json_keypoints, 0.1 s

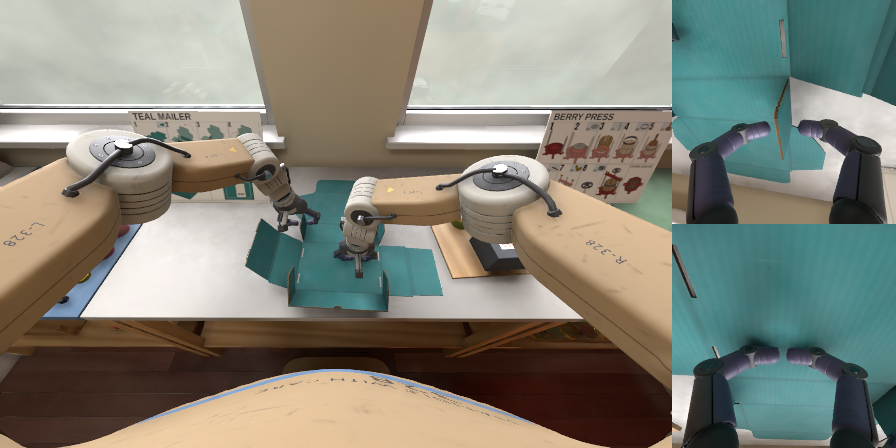R 432 -54 796, 19 -1 -98, 3 100 0, 6, tips 0 -13 125, 0 10 125. L 532 102 844, 17 -22 -96, 10 97 -20, 29, tips 0 23 130, 0 -22 130. Base. Head 0 52. Camera 95 1 1402, 62 0 -79, 0 -100 0
{"right": {"points": [408.9, -53.5, 914.2, 431.9, -67.4, 796.5, 432.6, -41.2, 796.5], "thumb": [0.0, -12.7, 124.5], "index": [0.0, 10.2, 124.9]}, "left": {"points": [511.7, 128.1, 959.2, 534.7, 125.8, 839.0, 530.1, 78.3, 848.9], "thumb": [0.0, 23.2, 129.8], "index": [0.0, -22.2, 130.5]}, "base": [0.0, 0.0, 0.000], "head": [0.001, 0.901]}

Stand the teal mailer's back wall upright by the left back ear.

{"right": {"points": [405.4, -54.2, 905.0, 427.9, -73.6, 787.2, 428.8, -36.4, 787.2], "thumb": [0.0, -17.6, 130.0], "index": [0.0, 16.5, 130.2]}, "left": {"points": [522.7, 126.8, 956.3, 547.1, 124.9, 836.3, 542.3, 77.1, 846.1], "thumb": [0.0, 22.8, 129.4], "index": [0.0, -22.5, 130.6]}, "head": [0.004, 0.899]}
